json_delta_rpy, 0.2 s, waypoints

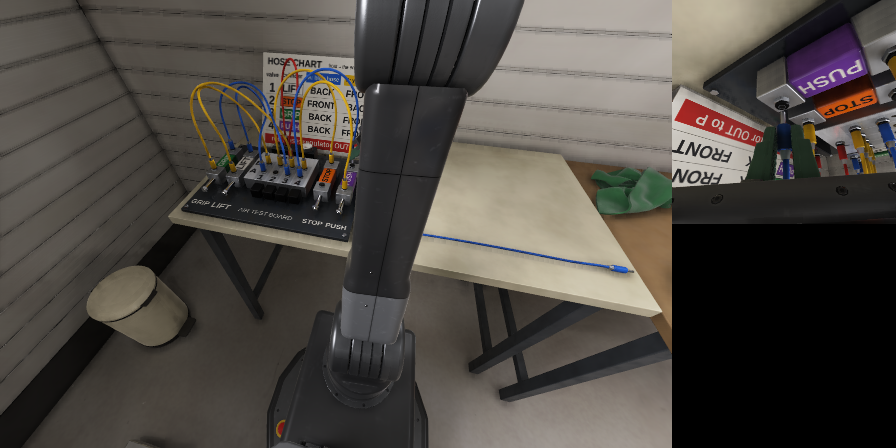R 541 108 102, 32 56 -77, -86 50 0, 13. Base. Head 13 48. Camera -92 18 506, 65 15 -74, 23 -97 0

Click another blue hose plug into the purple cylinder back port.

{"arm": {"position": {"x": -0.5, "y": -0.2, "z": -4.9}, "rotation": {"roll": 0.1, "pitch": -0.4, "yaw": 0.0}, "grip": 0.00}, "base": {"forward": -0.2, "left": -0.1, "turn_left": 0.0}}
